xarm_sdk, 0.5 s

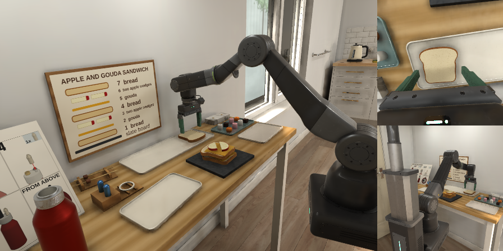R 701 -174 908, -2 1 -100, 35 94 0, 107. Base. Camera 247 775 1294, 42 -85 -34, -91 -42 -7
arm.set_servo_cartesian([700.9, -174.3, 908.0, 179.9, -1.1, 159.4])
arm.set_gripper_position(829)
base.move(0.0, 0.0, 0.0)

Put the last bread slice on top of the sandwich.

arm.set_servo_cartesian([700.8, -175.5, 875.2, 179.9, -1.2, 159.4])
base.move(0.0, 0.1, 0.0)
